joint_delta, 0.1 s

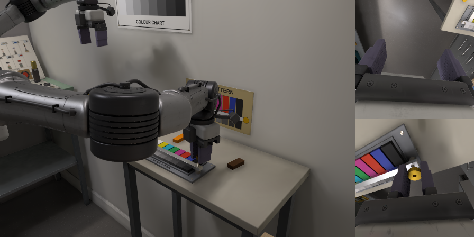R joints 99 80 -109 104 89 -80 -143, 438 -501 65, -1 0 -100, -24 -97 1, 22. L joints 115 15 -87 95 115 -97 82, 449 -12 331, 0 0 -100, 0 -100 0, 94. Torso joints 454. Base. Camera -92 -922 464, 67 63 -39, 68 -73 -3

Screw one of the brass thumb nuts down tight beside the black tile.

R490504502513492507347490 L499500499502499501501500 T502 B500500500
